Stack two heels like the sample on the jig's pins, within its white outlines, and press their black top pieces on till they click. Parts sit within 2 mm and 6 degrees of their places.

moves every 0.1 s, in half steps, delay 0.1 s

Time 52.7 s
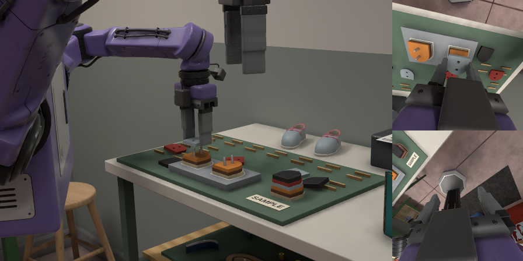C514 R515525443500600500514500401094e474485372 L498582561500600500438500578048e426528604

L498510500502498500500
L498514500
L500516500
L500518500
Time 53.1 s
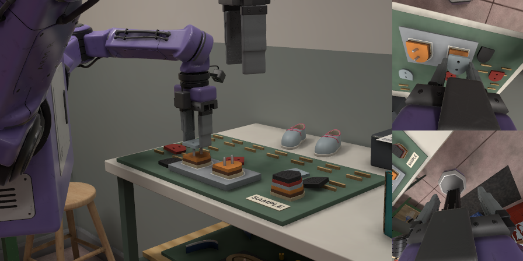C514 R515525443500600500514500401094e474485372 L498584561500600501437500578048e426528604

L500522500
L500520500
L500518500
L500512500
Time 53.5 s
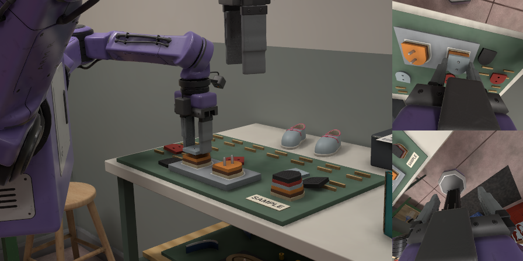C514 R515525443500600500514500401094e474485372 L498587561500600500437500578048e426529604

L500510500500500500512
hold
hold
hold
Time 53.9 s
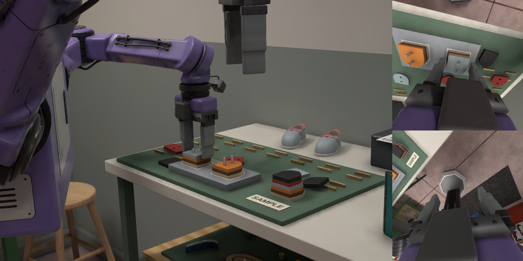C514 R515525443500600500514500401094e474485372 L498590561500600500437500578060e426529604

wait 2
L500482500
L500466500
L502458498
L507464496
